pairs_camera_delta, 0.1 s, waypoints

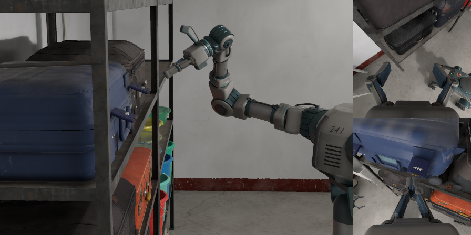R -26 -144 1865, -80 56 -20, -36 -19 91, 0. L 121 505 1465, -59 49 65, 71 -7 70, 96. Camera 1779, 0 -98 -20

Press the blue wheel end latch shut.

R: position x=-29 y=+18 z=-2 rotation rx=+0.0 ry=+0.0 rz=+0.0 grip=+1 | L: position x=-1 y=-1 z=+1
